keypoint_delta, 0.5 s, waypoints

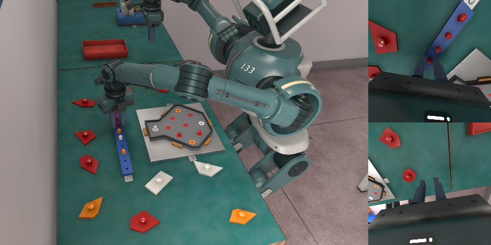R -86 589 1220, 0 100 0, -29 0 96, 22. L -172 733 845, 0 100 -1, 80 0 60, 22. Base. Camera 762, 5 64 76, 100 -8 0

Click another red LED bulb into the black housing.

R500500500500500500500500500 L501500500481500487515500513 B500500500
